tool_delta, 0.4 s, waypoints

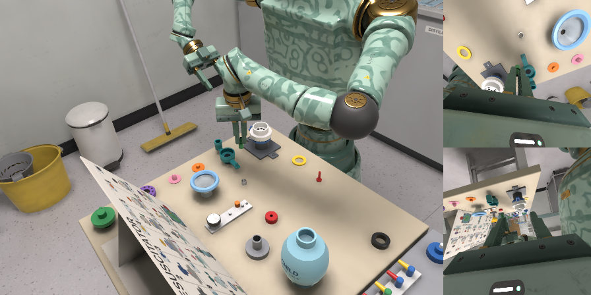R -68 567 1017, 50 54 -68, 81 -1 59, 54. L -7 602 768, -1 100 0, -100 -1 6, 6. Base. Camera 712, -6 63 77, 100 10 0

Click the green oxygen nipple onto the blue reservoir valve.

R500500499499500500500 L399486490501500453498 B500500500
